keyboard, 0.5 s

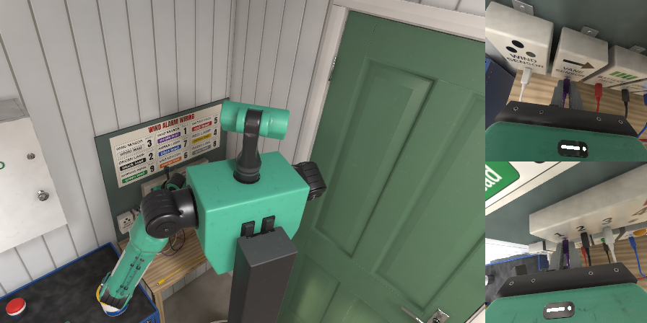R -340 1076 1140, -59 73 33, 70 27 65, 12. L -393 1228 1091, -38 73 57, 73 -15 67, 12. Base. Camera 1342, 5 59 81, 100 -9 0

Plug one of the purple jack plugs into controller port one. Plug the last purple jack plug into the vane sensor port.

R> a7 r1 w7 x12 L> a6 r1 w8 x12
